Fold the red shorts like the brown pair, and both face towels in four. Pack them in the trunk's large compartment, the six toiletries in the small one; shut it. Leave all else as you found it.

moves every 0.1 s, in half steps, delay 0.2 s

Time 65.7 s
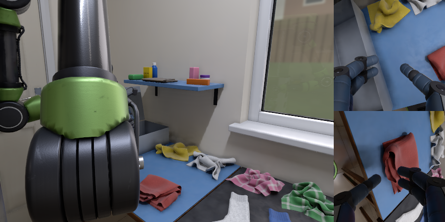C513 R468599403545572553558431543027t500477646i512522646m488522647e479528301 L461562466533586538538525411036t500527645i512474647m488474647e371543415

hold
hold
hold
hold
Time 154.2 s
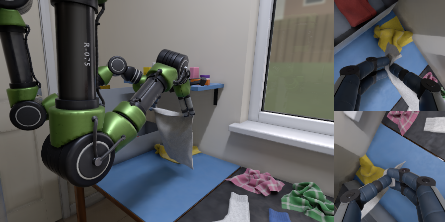C513 R520544439531589535496538408000t500496641i512505644m488506644e457543342 L482548480531588535594467501000t500509643i512491644m488491644e382544423

hold
hold
hold
hold
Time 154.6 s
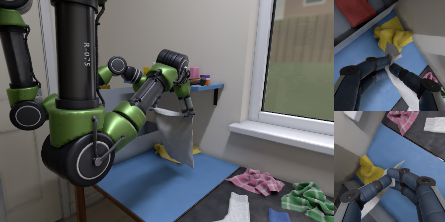C513 R520544439531589535496538408000t500496641i512505644m488506644e457543342 L482548480531588535594467501000t500509643i512491644m488491644e382544423

hold
hold
hold
hold
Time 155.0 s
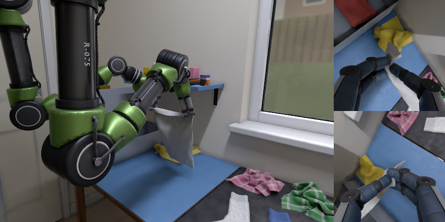C513 R520544439531589535496538408000t500496641i512505644m488506644e457543342 L482548480531588535594467501000t500509643i512491644m488491644e382544423

hold
hold
hold
hold
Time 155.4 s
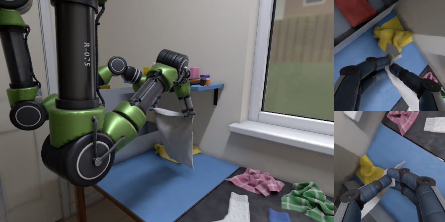C513 R520544439531589535496538408000t500496641i512505644m488506644e457543342 L482548480531588535594467501000t500509643i512491644m488491644e382544423

R498516496 L497518497499500502500
R499536494499500502500 L494536498
R498552490 L493554497497500503500
R496560489497500503500 L488560496497500503500
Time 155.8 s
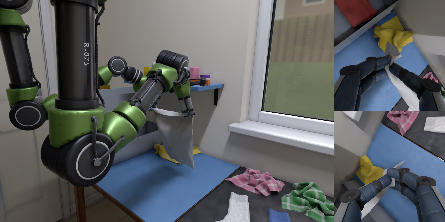C513 R520546438531589535496538408000t500496641i512505644m488506644e457543341 L482550480530589535595467501000t500509643i512491644m488491644e381544423

R490562487497500503500 L484564492496500505500
R487564484495500503500 L480564489496502505500
R481562479493500505500 L475562483496502505500
R473562473493500505500 L468564476495502506500
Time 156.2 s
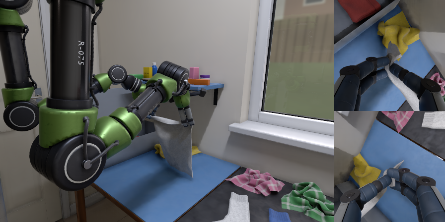C513 R519556437529590533495536407000t500496641i512505644m488506644e454542337 L481560479528590533595469502000t500509643i512491644m488491644e377544420

R465560467492500507500 L461562468495502506500
R458562460492500507500 L456562462494502508500
R453560457492500507500 L453560459494504508500
R450560454492500507500 L450560457492504509500
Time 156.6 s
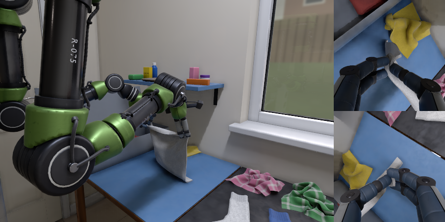C513 R516565433526592530494533406000t500496641i512504644m488506644e451541333 L476569476526592530596472502000t500509643i512491644m488491644e373543418

R450562454492498507500 L450560457492504509500
R451564455491498508500 L452560458492504509500
R453564457489496507500 L453562459492504509500
R456564459489496507500 L455562461492504509500
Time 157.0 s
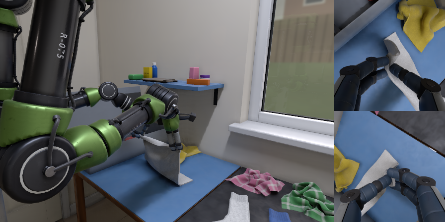C513 R508574426523594526494528404000t500496641i512504644m488506644e446539325 L469578469522594526597477501000t500509642i512491644m488491644e365542414

R456562459489496507500 L456560462490506510500
R456562459488496508500 L456558462490506510500
R456558459488496508500 L456554462490506510500
R456556459488494508500 L456552462491504511500
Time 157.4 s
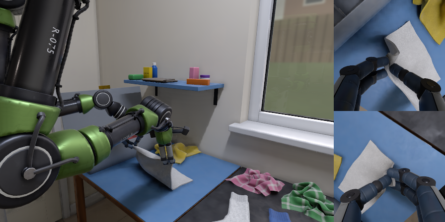C513 R501584420519596521495523403000t500496641i512505644m488506644e443536319 L462588463518596521598482499000t500508642i512491644m488491644e359541411

R458554460491494508500 L458548463491504511500
R458550460490494510500 L458544463491504511500
R459546462490496510500 L459540464490506510500
R459542462488496508500 L459538464490506510500
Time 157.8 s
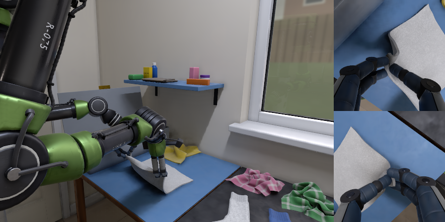C513 R494594412513598516497516401000t500496641i512505644m488506644e440534314 L455597456513598515599487498000t500508642i512491644m488491644e354539409

R461540463488496508500 L461534466490504510500
R464534465489496507500 L466528469492504509500
R475524474 L475520477
hold
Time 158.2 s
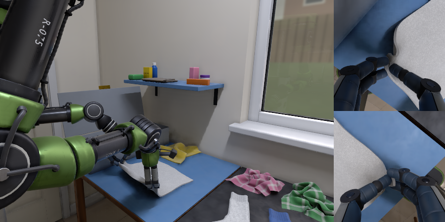C513 R488601407508599510498510401000t500496641i512505644m488506644e440532310 L449602450508599510600492496000t500508642i512491645m488491644e351538407

L494504495
hold
hold
hold
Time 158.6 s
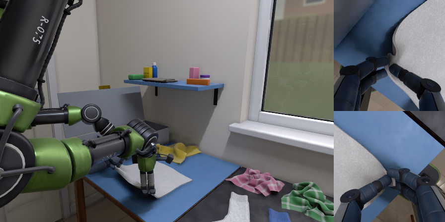C513 R486603405507599509499509400000t500496641i512505644m488506644e440531309 L447604448507599508600493495000t500508642i512491645m488491644e350538407

R505484507497500503500 L505488504499500502500
R508468512496502505500 L511476509496498502500
R516456518495504503500 L516468515495496503500
R520450524493504505500 L520464519493496505500
R524454527493504505500 L524466522492496507500
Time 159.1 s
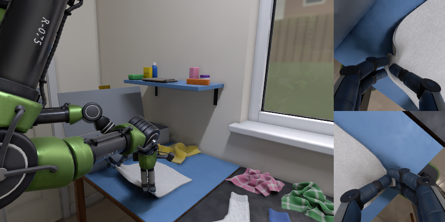C513 R487599406506600507498507400000t500496641i512505644m488506644e440532311 L449601449506600507600494496000t500508642i512491645m488491644e351538407

R529456531492504507500 L528468526492496507500
R532462534490508510500 L533472529490494510500
R538464539486510511500 L538474533487492513500
R544466544483512515500 L542476540485492516500
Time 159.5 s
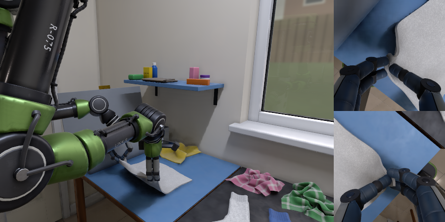C513 R490592411503600503495503400000t500496641i512505644m488506644e444536318 L453597453503600503600497499000t500508642i512491645m488491645e358540410

R551470549482512516500 L547478543483492517500
R554476551481512518500 L549482545482492519500
R555484550481512518500 L549486545481492518500i500519491
R555494550480510515500 L546492542482494516500
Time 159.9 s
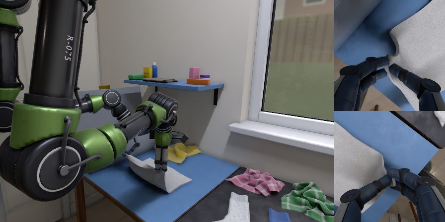C513 R496588417496600495490494401000t500496641i512505644m488506644e449540328 L458594458495600495600505502000t500508642i512491645m488491645e368543415

R555502550480510515500 L544498541485494516500
R552512550481508513500 L541506538485496516500
R552518550481508513500 L541512538485496516500
R552526547483508512500 L539518537485496516500
